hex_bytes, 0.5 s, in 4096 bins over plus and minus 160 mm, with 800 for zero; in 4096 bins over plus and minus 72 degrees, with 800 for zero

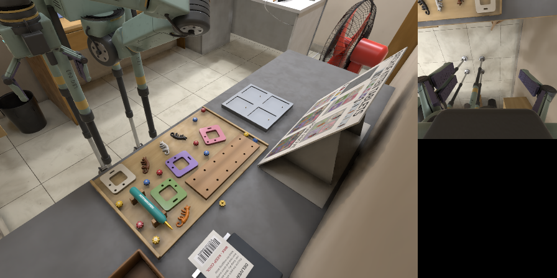R -340 312 449, 0 100 0, -72 0 -70, 120. Base. Camera 520, 2 72 69, 100 -3 0

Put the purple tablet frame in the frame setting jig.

B275E99357FF8008185578087FB800
